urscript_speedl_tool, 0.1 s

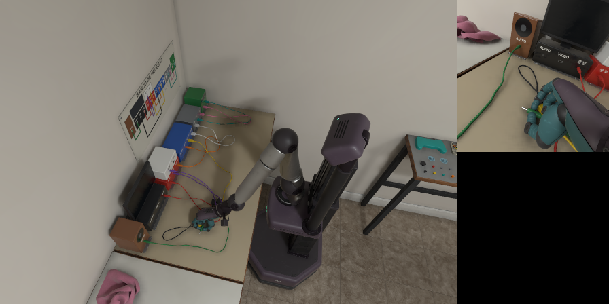R -132 1220 521, -26 91 -33, -96 -19 23, 0, tips 18 35 106, 19 55 108, 7 45 64, -10 42 57, -22 41 52. Base. Camera 1220, 0 78 63, 100 0 0

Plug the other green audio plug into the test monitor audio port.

speedl(in_tool([0.037, 0.047, -0.076, -0.06, -0.06, 0.17]), a=5)
rq_move(255)
set_thumb([0.000, 0.000, 0.000])
set_index([0.000, 0.000, 0.000])
set_middle([0.000, -0.001, -0.014])
set_ring([0.000, 0.000, 0.000])
set_little([-0.003, 0.001, -0.015])
set_base([0.000, 0.000, 0.00])
